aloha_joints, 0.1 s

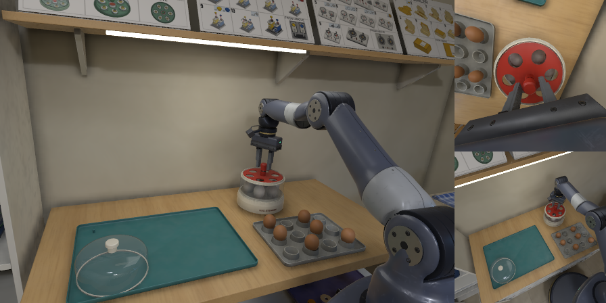R joints 19 66 27 0 87 -123, 682 -217 169, 1 0 -100, 97 24 0, 37. Torso joints 572. Base. Camera -58 563 540, 75 -60 -29, -61 -79 7
[0.336, 1.157, 0.466, -0.001, 1.511, -2.150, 0.34, 0.572, 0.000, 0.000, 0.000]

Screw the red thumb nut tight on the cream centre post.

[0.337, 1.155, 0.471, 0.002, 1.509, -2.684, 0.34, 0.572, 0.000, 0.000, 0.000]
